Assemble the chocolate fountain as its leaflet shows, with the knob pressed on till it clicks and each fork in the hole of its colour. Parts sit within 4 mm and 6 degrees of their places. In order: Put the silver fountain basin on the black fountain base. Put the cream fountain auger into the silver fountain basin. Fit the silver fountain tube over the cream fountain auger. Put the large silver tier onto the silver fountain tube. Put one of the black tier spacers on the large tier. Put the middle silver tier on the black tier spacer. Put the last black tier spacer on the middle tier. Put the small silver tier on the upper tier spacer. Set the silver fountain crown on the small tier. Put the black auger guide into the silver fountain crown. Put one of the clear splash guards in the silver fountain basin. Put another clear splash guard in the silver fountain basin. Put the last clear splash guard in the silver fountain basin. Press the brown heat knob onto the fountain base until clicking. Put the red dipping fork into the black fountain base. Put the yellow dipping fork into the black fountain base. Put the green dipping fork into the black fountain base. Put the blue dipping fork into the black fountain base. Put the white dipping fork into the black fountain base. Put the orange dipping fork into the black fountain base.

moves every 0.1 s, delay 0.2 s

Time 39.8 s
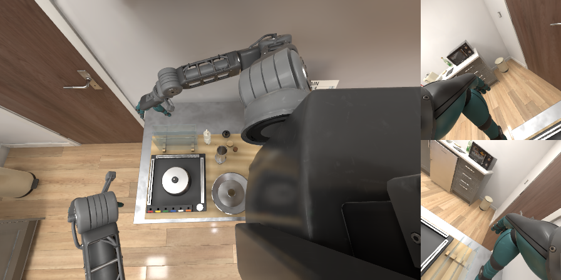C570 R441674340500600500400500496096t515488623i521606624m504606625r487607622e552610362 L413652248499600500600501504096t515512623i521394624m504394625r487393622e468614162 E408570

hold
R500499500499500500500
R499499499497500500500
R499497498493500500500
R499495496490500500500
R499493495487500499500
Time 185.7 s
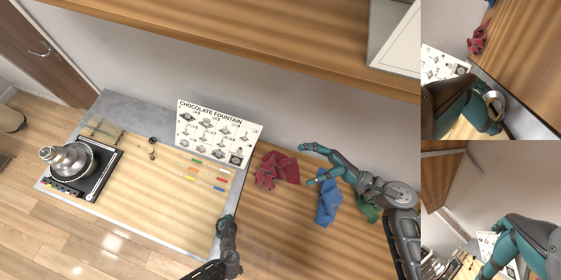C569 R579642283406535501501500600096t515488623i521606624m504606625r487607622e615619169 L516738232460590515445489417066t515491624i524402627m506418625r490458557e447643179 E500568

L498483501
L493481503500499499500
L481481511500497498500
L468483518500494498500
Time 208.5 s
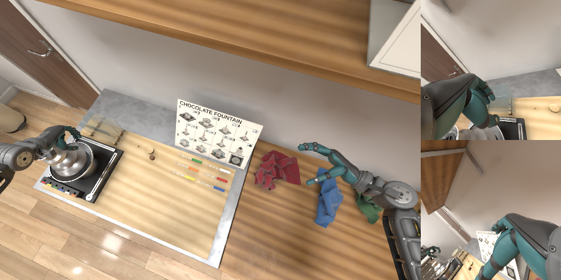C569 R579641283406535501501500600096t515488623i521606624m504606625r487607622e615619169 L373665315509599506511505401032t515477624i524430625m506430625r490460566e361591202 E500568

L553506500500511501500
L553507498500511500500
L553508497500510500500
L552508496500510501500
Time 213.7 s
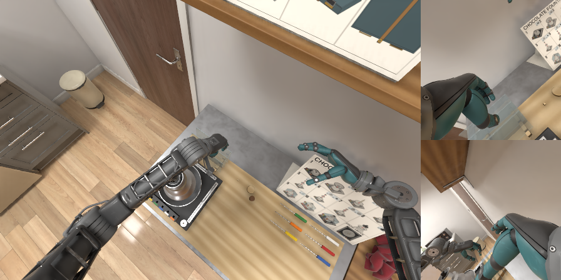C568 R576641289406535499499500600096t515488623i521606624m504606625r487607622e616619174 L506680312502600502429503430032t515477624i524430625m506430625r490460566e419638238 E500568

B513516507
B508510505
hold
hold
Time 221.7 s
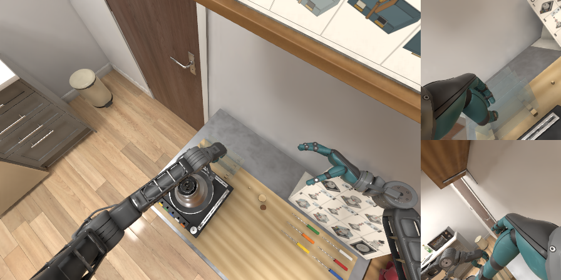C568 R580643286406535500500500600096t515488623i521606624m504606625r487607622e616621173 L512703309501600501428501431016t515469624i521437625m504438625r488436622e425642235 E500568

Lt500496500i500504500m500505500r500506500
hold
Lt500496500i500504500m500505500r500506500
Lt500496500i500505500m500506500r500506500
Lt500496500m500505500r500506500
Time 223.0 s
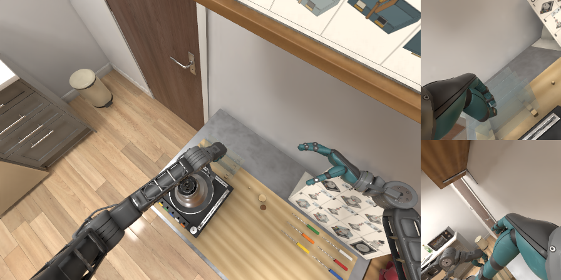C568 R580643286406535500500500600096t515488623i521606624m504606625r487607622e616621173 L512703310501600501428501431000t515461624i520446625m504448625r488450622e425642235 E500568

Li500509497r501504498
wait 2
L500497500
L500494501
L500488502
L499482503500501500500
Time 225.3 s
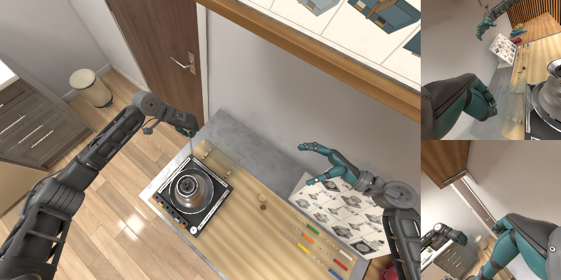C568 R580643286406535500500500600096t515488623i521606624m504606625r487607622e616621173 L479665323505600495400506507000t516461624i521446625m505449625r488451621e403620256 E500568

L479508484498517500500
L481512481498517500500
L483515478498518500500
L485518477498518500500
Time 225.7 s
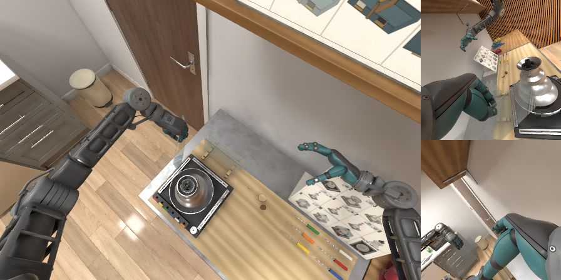C568 R580643286406535500500500600096t515488623i521606624m504606625r487607622e616621173 L470667318505600492405507530000t516461624i521446625m505449625r488451621e401618256 E500568

L487521476498518500500
L488522476498518500500
L488523476499517501500
L490523478499515501500
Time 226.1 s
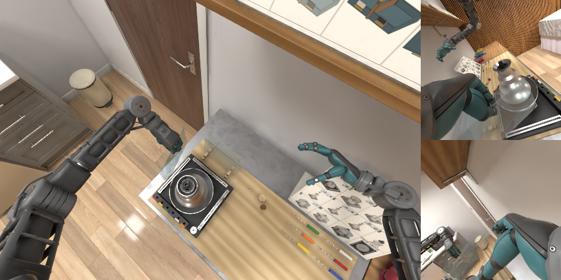C568 R580643286406535500500500600096t515488623i521606624m504606625r487607622e616621173 L463675308502599488416508554000t516461624i521446625m505449625r488451621e400619254 E500568

L493521483499511500500
L496517489499507500500
L498512495
L499507499
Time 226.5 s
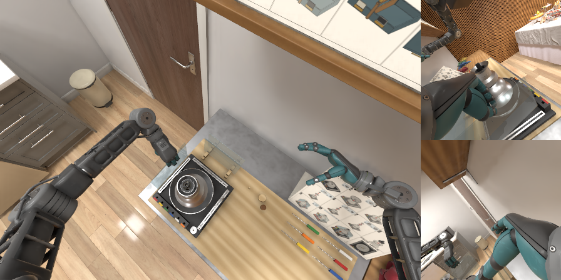C568 R580643286406535500500500600096t515488623i521606624m504606625r487607622e616621173 L458685298499599487430509571000t516461624i521446625m505449625r488451621e399621251 E500568

L500503500500501500500
L500500500
hold
hold
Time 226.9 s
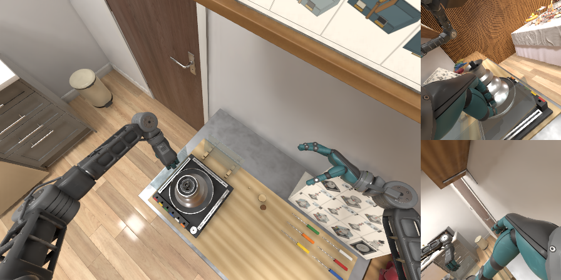C568 R580643286406535500500500600096t515488623i521606624m504606625r487607622e616621173 L458689297499599486433509573000t516461624i521446625m505449625r488451621e400622251 E500568

Lt499483493r500501500
hold
hold
L499502500
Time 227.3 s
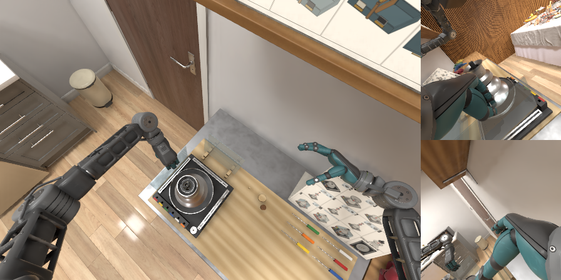C568 R580643286406535500500500600096t515488623i521606624m504606625r487607622e616621173 L458689297499599486433509574000t516461624i521446625m505449625r488451621e400622251 E500568

L498505500500501500500
L497506500
L497506500500502500500
L498506500
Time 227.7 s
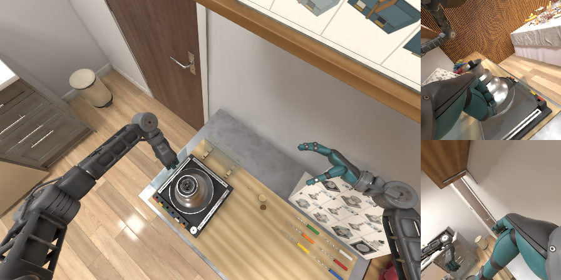C568 R580643286406535500500500600096t515488623i521606624m504606625r487607622e616621173 L457690297498599486433509574000t516461624i521446625m505448625r488450622e401622251 E500568

L499505500
hold
hold
hold
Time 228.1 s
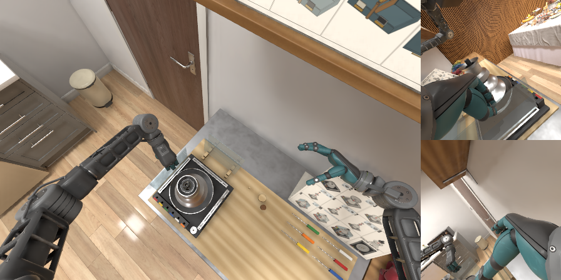C568 R580643286406535500500500600096t515488623i521606624m504606625r487607622e616621173 L456692297498599486435509575000t516461624i521446625m505448625r488451622e402623251 E500568

hold
L500500500
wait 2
L500500498
L500501496t500484494i499510496r500502499
L500502495
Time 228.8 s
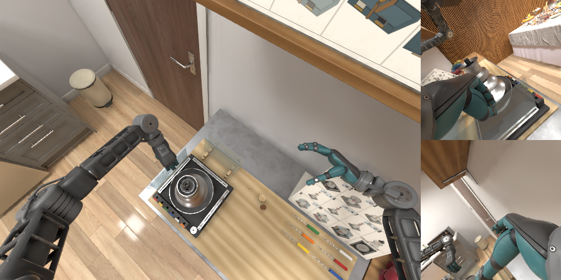C568 R580643286406535500500500600096t515488623i521606624m504606625r487607622e616621173 L456693297498599486435509575000t516461624i521446625m505448625r488451622e402623251 E500568

L500501496
L500501496
L500501496
L498501497
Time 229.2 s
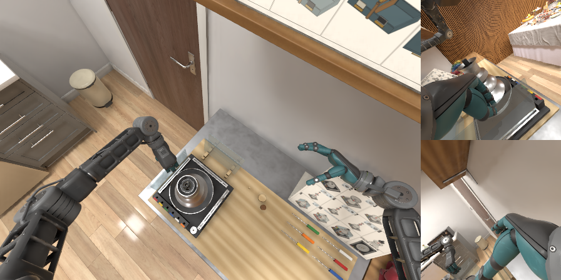C568 R580643286406535500500500600096t515488623i521606624m504606625r487607622e616621173 L456693295498599486435509575000t516461624i521446625m505449625r487451621e401623250 E500568

L496501498
L495500500
L497500501
L502500504
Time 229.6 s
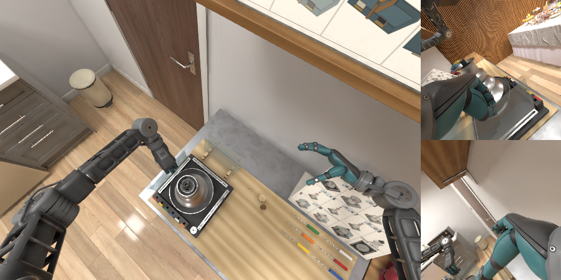C568 R580643286406535500500500600096t515488623i521606624m504606625r487607622e616621173 L455694294498599486435509575000t516461624i521446625m505449625r487451621e400623249 E500568

L507500507
L510500509
L509500509
L506500506502500499500
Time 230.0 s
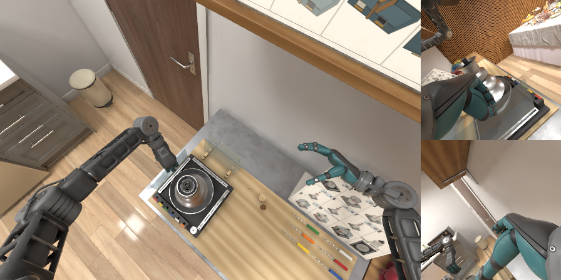C568 R580643286406535500500500600096t515488623i521606624m504606625r487607622e616621173 L457694296498599486435509575000t516461624i521446625m505449625r487451621e402624251 E500568

L504500503505500498500e494498498
L500502498507500497500e488498492
L498504495507500496500
L497507494506500495500
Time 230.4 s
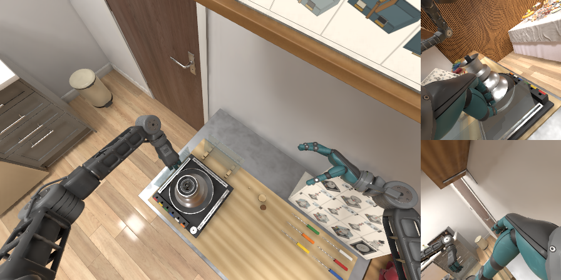C568 R580643286406535500500500600096t515488623i521606624m504606625r487607622e616621173 L459694298500600491435507576000t516461624i521446625m505449625r487451621e403623252 E500568

L496509493505500496500
L496510494
L497506496499500500500
L496509495497500502500t499484494m499503499
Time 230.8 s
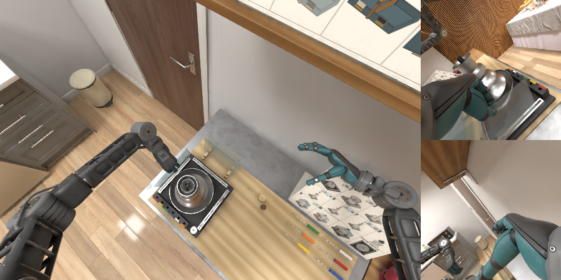C568 R580643286406535500500500600096t515488623i521606624m504606625r487607622e616621173 L458697296506600500435504576000t516461624i521446625m505449625r487451621e398624246 E500568

L495512493496500503500
Lt502484494i499509496m500505498
L497510494
hold
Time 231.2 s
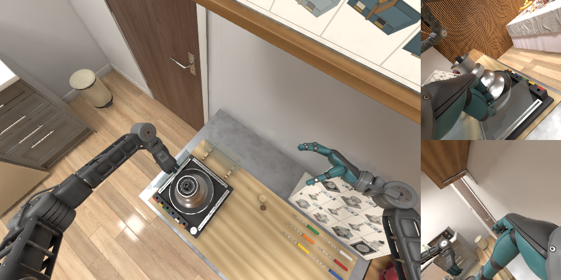C568 R580643286406535500500500600096t515488623i521606624m504606625r487607622e616621173 L457698295505600497435505576000t514461624i521446625m503448625r487451621e398624246 E500568

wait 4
L498506496
L498503496
L498498496
L499492498498500501500
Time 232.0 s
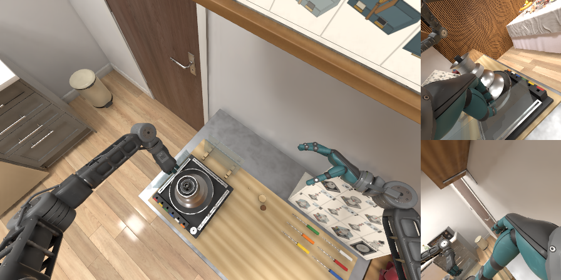C568 R580643286406535500500500600096t515488623i521606624m504606625r487607622e616621173 L457698295505600497435505576000t515461624i520446625m504448626r487451621e398624246 E500568

L501487501497499502500
L501485505496498503500
L501488505494498504500
L501492504493498504500
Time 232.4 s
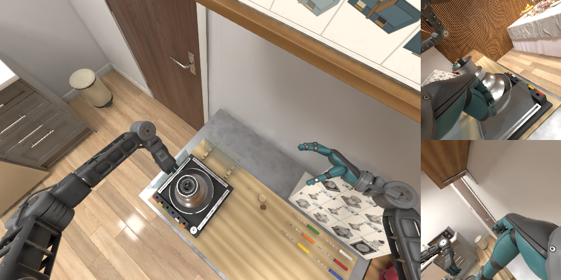C568 R580643286406535500500500600096t515488623i521606624m504606625r487607622e616621173 L457694294502600494435506575000t515461624i520446625m504448626r487451621e397623247 E500568

L502495503495499503500
L501498502
L500499501499500500500
hold
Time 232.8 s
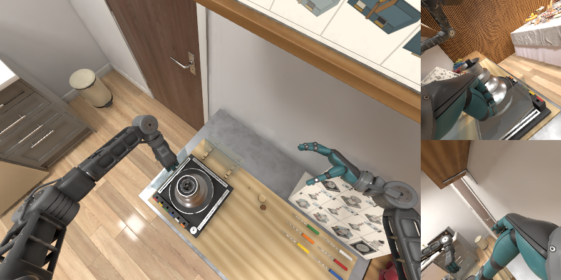C568 R580643286406535500500500600096t515488623i521606624m504606625r487607622e616621173 L457691296497599486432509573000t515461624i520446625m504448626r487451621e400623251 E500568

hold
hold
hold
Lt501484494
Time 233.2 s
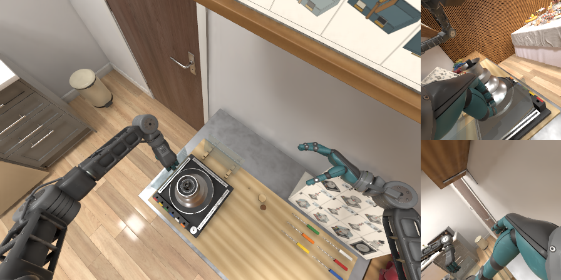C568 R580643286406535500500500600096t515488623i521606624m504606625r487607622e616621173 L457691296498599485432509573000t515461624i520446625m504448626r487451621e401623251 E500568

hold
hold
L500500500499501501500
L499501500
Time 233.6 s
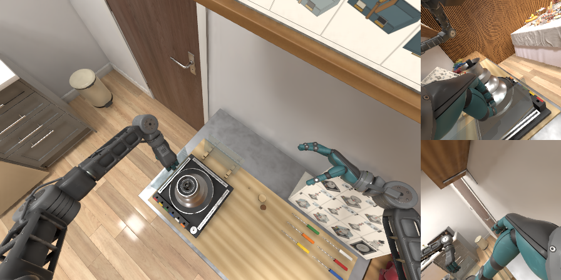C568 R580643286406535500500500600096t515488623i521606624m504606625r487607622e616621173 L457691296498599485432509573000t515461624i520446625m504448626r487451621e401623251 E500568

L499502501498502502500
L498502500497503502500
L500501500497503502500
L500502500
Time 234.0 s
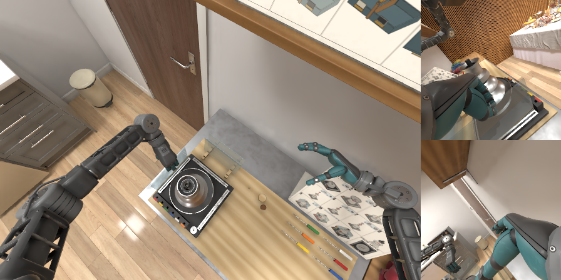C568 R580643286406535500500500600096t515488623i521606624m504606625r487607622e616621173 L456692296495598483434510575000t515461624i520446625m504448626r487451621e402623252 E500568

L499503500499501501500
L498504500
hold
L500501500
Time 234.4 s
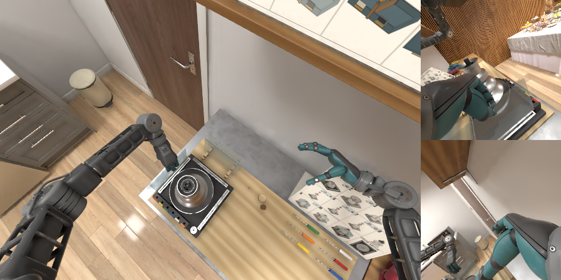C568 R580643286406535500500500600096t515488623i521606624m504606625r487607622e616621173 L456693296493598480436511576000t515461624i520446625m504448626r487451621e404623254 E500568

Lt500484494
hold
hold
L500501498501501500500
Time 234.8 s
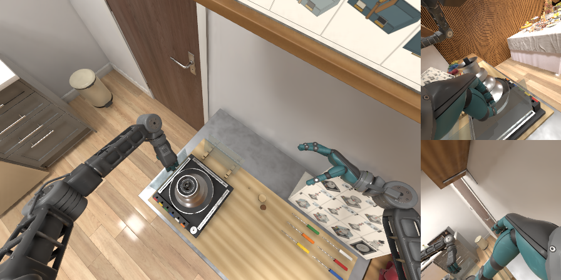C568 R580643286406535500500500600096t515488623i521606624m504606625r487607622e616621173 L456694296493598480436511576000t515461624i520446625m504448626r487451621e404623254 E500568

L500502496
L499502496
L499501496
L499500496
L499501496
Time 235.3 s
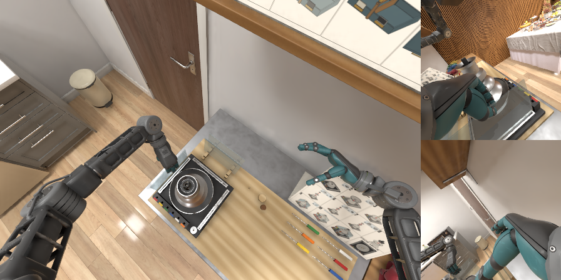C568 R580643286406535500500500600096t515488623i521606624m504606625r487607622e616621173 L456694294493598481437510577000t515461624i520445625m504448626r487451621e403623252 E500568

L498501497
L497501499
L496500500
L496500501
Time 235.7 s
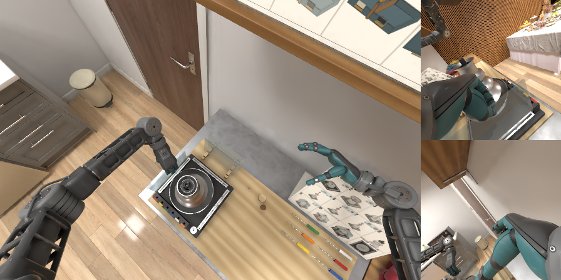C568 R580643286406535500500500600096t515488623i521606624m504606625r487607622e616621173 L455695293493598481437510577000t515461624i520445625m504448626r487451621e402623251 E500568

L501500504
L507500507
L510500509
L509500509500500499500
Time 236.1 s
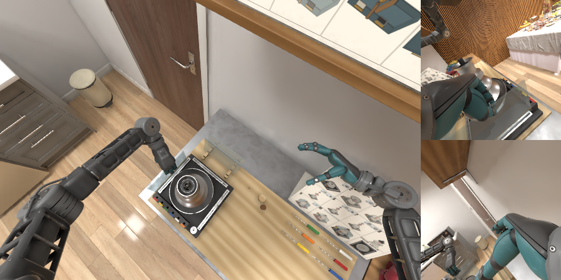C568 R580643286406535500500500600096t515488623i521606624m504606625r487607622e616621173 L454695293493598481436510577000t515461624i520446625m504448626r487451621e403623252 E500568

L506499507503500497500
L502499503507500495500
L499501499508500494500
L498503498506500495500
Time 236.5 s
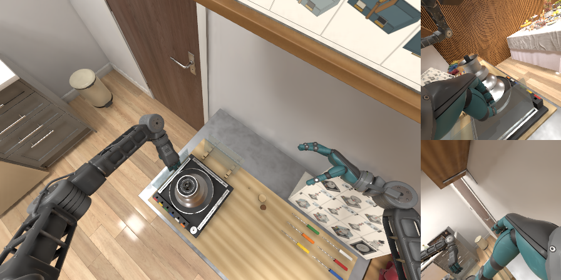C568 R580643286406535500500500600096t515488623i521606624m504606625r487607622e616621173 L458695297496599484437510577000t515461624i520446625m504448626r487451621e405624253 E500568

L499504498505500496500
L498505498504500497500
L497507497
L497506497499500500500
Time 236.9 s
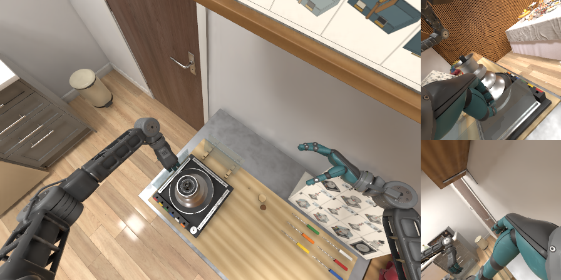C568 R580643286406535500500500600096t515488623i521606624m504606625r487607622e616621173 L458697297502600492437507578000t515461624i520446625m504448626r487451621e401624250 E500568

L497506496498500502500
L497507496497500502500t499484494m501506496
L498506497
hold
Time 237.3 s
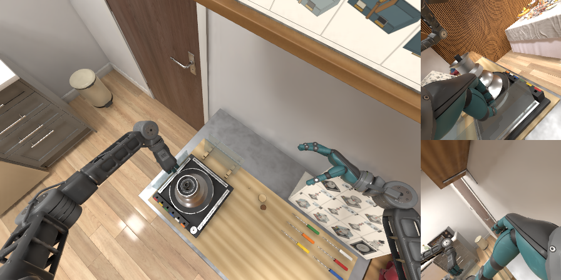C568 R580643286406535500500500600096t515488623i521606624m504606625r487607622e616621173 L456700295501600492437507578000t515461624i520446625m504448626r487451621e401625249 E500568

L500502499500500501500
hold
hold
hold
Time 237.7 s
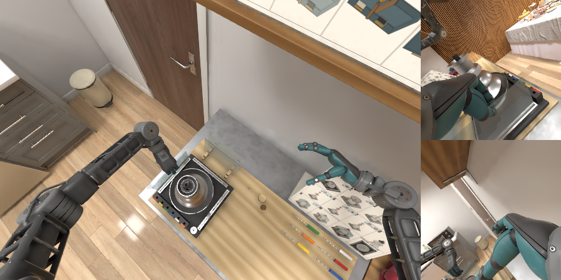C568 R580643286406535500500500600096t515488623i521606624m504606625r487607622e616621173 L456700294501600491437508578000t515461624i520446625m505448625r487451621e401625249 E500568

hold
L500503500t499492497i500505498m500503499r500501500
Lt499500500i500501500m500501500r500501500
Lt500502500i500498500m500498500r500498500
Lt500504500i500496500m500496500r500497499
L500502499t500505500i500494500m500492500r500491500
Lt500505500i500494500m500492500
Lt500503500i501497500r500491501
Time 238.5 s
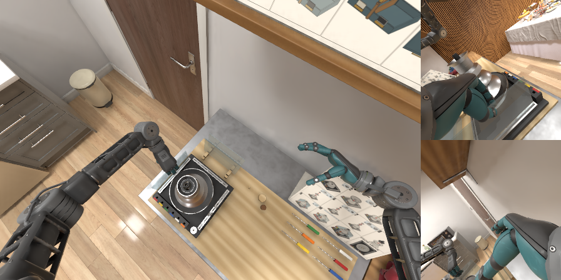C568 R580643286406535500500500600096t515488623i521606624m504606625r487607622e616621173 L456701295501600491437508577003t515463624i520444625m505447625r487450621e402625249 E500568

Lt500501500m499498500
hold
hold
hold
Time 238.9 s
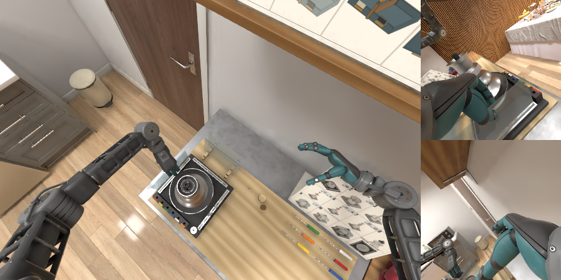C568 R580643286406535500500500600096t515488623i521606624m504606625r487607622e616621173 L456701294500600490437508577014t515468624i521439625m505439625r487440622e402625249 E500568

hold
R498504502500501498500t500509501i500491501m500491500r500491500 L500495500
R495508506500502497500t500512501i500488501m500488500r500488500 L499489500500499500500
R491514510500503494500t500512501i500486501m500488500r500488500 L492483500500495500500
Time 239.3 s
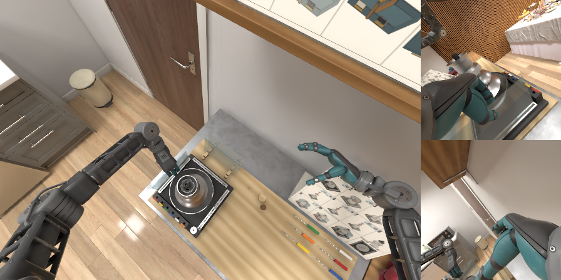C568 R580643286406535500500500600096t515488623i521606624m504606625r487607622e616621173 L456701294500600490437508577014t515468624i521439625m504439625r487439622e402625249 E500568

R488520514500504491500t500512500i500489500m500488500r500488500 L483479499501491500500e476489489
R483526518499505489500t500513500i500488500m500488500r500488500 L475477499501486500500e468485483
R480531521499507487500t500512500i500489500m500488500r500488500 L469476499501483500500
R478532521499508485500t500512500i500489500m500488500r500488500 L465477501501482500500
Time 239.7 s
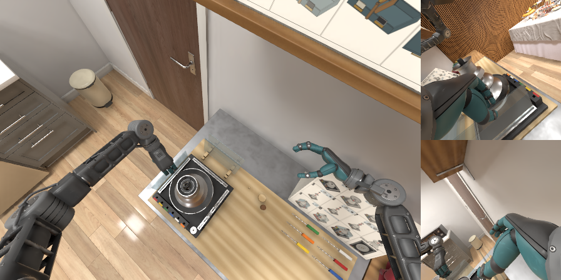C568 R577649290410543504504500600074t515502624i521590626m504592625r488593622e617621175 L452694294501600491432507573014t515468624i521439625m504439625r487439622e395622246 E500568

R476532520498508484500t500511500i500488500m500488500r500488500e509500521 L462479502501482500500
R477529519498508485500t500510500i500488500m500488500r500488500e497511519 L460484505501482501500
R477526517498507486500t500509500i500487500m500488500r500488500e478526513 L457488507501483501500
R475525515497507485500t500509500i500494500m500490500r500495500 L453493508501483500500
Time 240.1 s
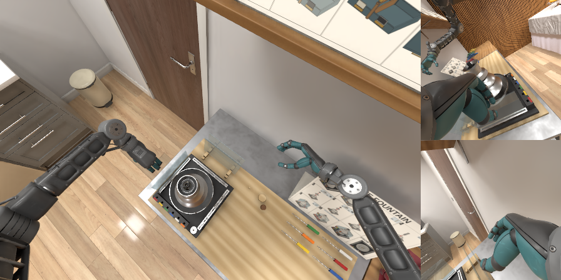C568 R568663299422561511514500599045t515517624i521576626m504577625r488577622e621621183 L438684295503600494415506553014t515468624i521439625m504439625r487439622e381615236 E500568

R473524515497508484500t500509500i500494500m500495500r500495500 L449497510501483501500
R472522514497509484500t500504500m500497500r500496500 L448499512501483501500
R471520512496509485500t500500499 L448500513501484501500
R470518511496508485500t500505498i500496498m500497499 L447500512502484501500
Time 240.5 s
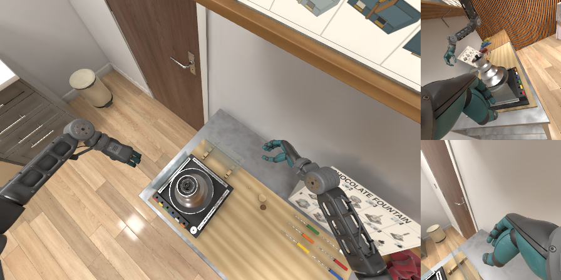C568 R557675306437576515523500597022t515527625i521565626m504564625r488567622e607634188 L417681298503600496404504529014t515468624i521439625m504439625r487439622e373607229 E500568

R469517510495507485500t500502500i500500499m500499500 L448500511502483501500
R468515508494507485500i500501500e457514518 L447500510501483502500
R468514507494508485500e471509524 L447500510500484502500
R468513507495508485500e481506530 L448500511501484501500
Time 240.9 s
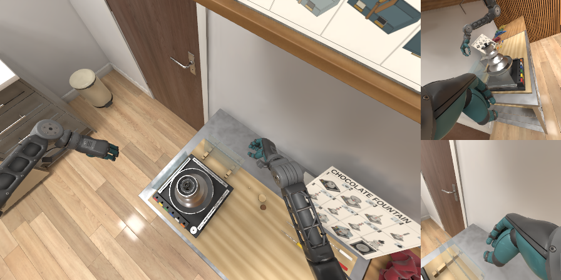C568 R544683311457589516534499594014t515532623i521560624m504562625r488563622e584646193 L394680304503600499400503504014t515468624i521439625m504439625r487439622e370603226 E500568

R467513508494507485500e484504536 L449501510501484502500
R467512507493507486500e484501541 L454501509501486502500
R468511507493507487500e483499542 L461502508500489501500
R473511506494506489500e483497539 L472502506500492501500
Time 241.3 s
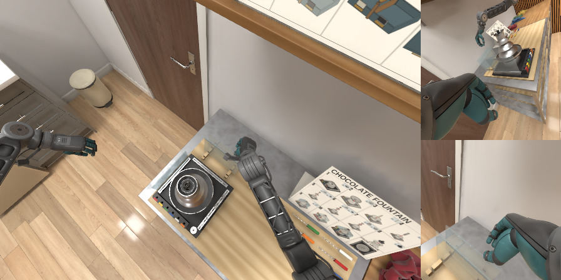C568 R530690313480597512544499590017t515531624i521563625m504563625r488563622e573649206 L371680308501600500402501479014t515468624i521439625m504439625r487439622e370602227 E500568

R477509505495505491500e485495533 L481502504500494501500
R483506503496504494500e488495525 L490501502
R489503502497502496500e492496517 L497500501500499501500
R495502500498501498500e497498509
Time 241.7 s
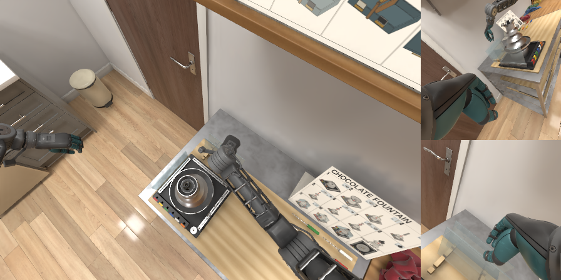C568 R519695316497600505552497585017t515531624i521563625m504563625r488563622e566647223 L358681311501600500406501466014t515468624i521439625m504439625r487439622e372603233 E500568

hold
hold
hold
hold
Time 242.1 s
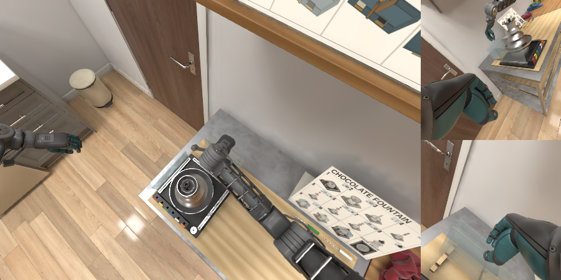C568 R516696316501600502554498584017t515531624i521563625m504563625r488563622e564646227 L357681311500600500406500465014t515468624i521439625m504439625r487439622e372603233 E500568

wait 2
R500502501
R500505501499499500500e505498506
R500509502498499501500e508497509
R501512503498499501500e507498507
R501514502499499501500e503499504
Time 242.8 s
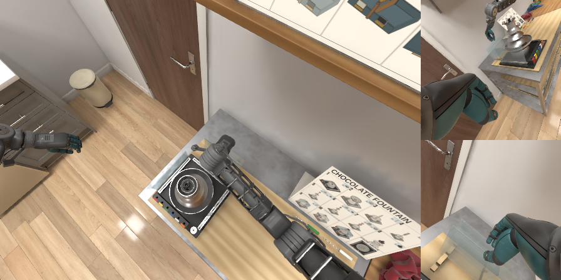C568 R516697316501600501554499584017t515531624i521563625m504563625r488563622e566646229 L357681311500600500406500465014t515468624i521439625m504439625r487439622e372603233 E500568

R500514501
R500512501
R500510500
hold
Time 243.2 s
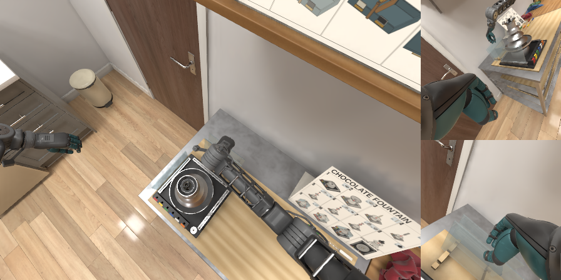C568 R517703317500600499553501585016t515531624i521563625m504563625r488563622e566645230 L357681311500600500406500465014t515468624i521439625m504439625r487439622e372603233 E500568

R501504500499500500500m500504501
hold
R502501501m500506502
Rt500505500i500495500m500499502r500495500
